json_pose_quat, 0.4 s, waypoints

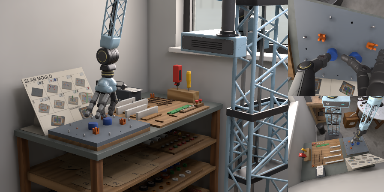R 528 373 965, 1 3 -100, -33 94 3, 29, tips 0 -27 176, 30 125 157, 0 25 178, -30 123 159. Base. Camera -1215 1608 1543, 75 -63 -23, -64 -76 -1
{"arm": {"position": [0.528, 0.373, 0.965], "rotation": [0.005, -0.169, 0.985, 0.015], "gripper": 0.029, "thumb": [0.000, -0.027, 0.176], "index": [0.030, 0.125, 0.157], "middle": [0.000, 0.025, 0.178], "ring": [-0.030, 0.123, 0.159]}, "base": [0.000, 0.000, 0.000]}

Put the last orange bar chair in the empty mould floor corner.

{"arm": {"position": [0.610, 0.242, 0.965], "rotation": [0.004, -0.239, 0.971, 0.013], "index": [0.030, 0.124, 0.157], "ring": [-0.030, 0.125, 0.157]}}
